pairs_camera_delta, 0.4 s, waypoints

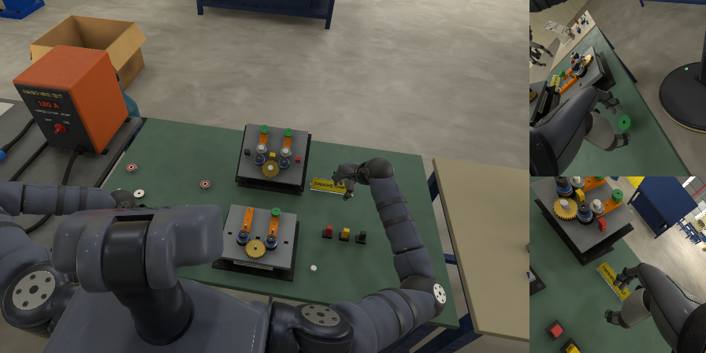R 251 41 1062, -4 67 74, -20 -73 65, 48, tips 15 15 124, 24 78 126, 6 78 125, -10 40 65, -21 39 59. L -286 226 995, -4 67 74, -99 -14 8, 45, tips 15 -17 124, 23 -77 126, 6 -76 125, -10 -40 66, -21 -39 59. Base. Camera 938, 4 -67 -74

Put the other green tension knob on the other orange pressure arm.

R: position x=+0 y=+0 z=+0 grip=+1 thumb thumb_x=+0 thumb_y=-1 thumb_z=+0 index index_x=-1 index_y=+0 index_z=-1 ring ring_x=+0 ring_y=+0 ring_z=+0 little little_x=+0 little_y=+0 little_z=+0 | L: position x=+0 y=+12 z=+13 rotation rx=+0.1 ry=+0.0 rz=+0.0 grip=+1 thumb thumb_x=+0 thumb_y=+0 thumb_z=+0 index index_x=+0 index_y=+0 index_z=+0 middle middle_x=+0 middle_y=+0 middle_z=+0 ring ring_x=+0 ring_y=+0 ring_z=+0 little little_x=+0 little_y=+0 little_z=+0 | base forward=+0 left=+0 turn_left=+0.0
